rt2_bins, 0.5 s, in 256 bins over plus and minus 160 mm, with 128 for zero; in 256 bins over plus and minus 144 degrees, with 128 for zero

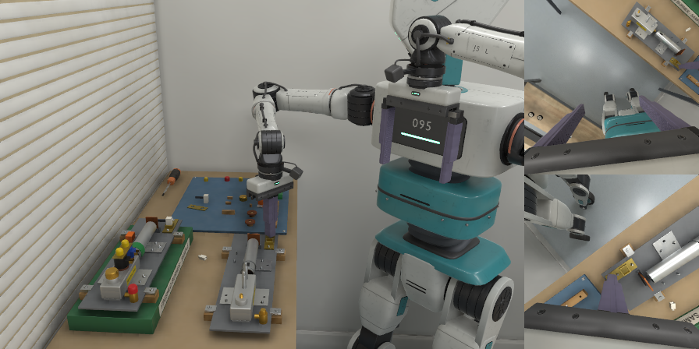R 337 -305 34, 0 0 -100, 100 2 0, 0. L 289 79 324, 0 0 -100, 0 -100 0, 128. Base. Camera 1098 562 664, -60 -71 -37, -76 65 0

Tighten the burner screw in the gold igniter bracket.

0 129 125 138 128 128 134 225 128 128 128 128 128 128 0 128 128 128
